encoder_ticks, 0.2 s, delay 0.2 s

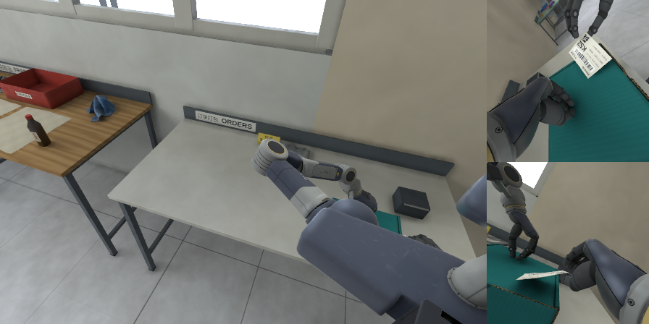R joints -39 -22 -7 130 -43 -23 47, 370 40 169, 63 49 -60, 59 20 78, 16, tips 15 31 124, 21 62 125, 4 62 125, -13 62 122, -27 65 110. L joints 75 101 -108 111 -58 36 136, 412 213 120, 3 -4 -100, -51 86 -5, 3, tips 15 -37 124, 21 -56 126, 4 -56 125, -13 -56 122, -27 -59 109. Torso joints 544. Base. Camera -363 179 923, 57 48 -66, 67 -74 4
1602,1797,1963,3522,1559,1783,2588,16,15,31,124,21,62,125,4,62,125,-13,62,122,-27,65,110,2903,3198,822,3316,1390,2453,3596,3,15,-37,124,21,-56,126,4,-56,125,-13,-56,122,-27,-59,109,544,0,0,2048

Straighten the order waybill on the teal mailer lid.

1573,1799,1999,3533,1613,1774,2540,17,15,30,124,21,62,125,4,62,125,-13,62,122,-27,65,110,2903,3197,821,3316,1389,2453,3596,4,15,-37,124,21,-55,126,4,-56,124,-13,-57,122,-27,-59,109,544,0,0,2048
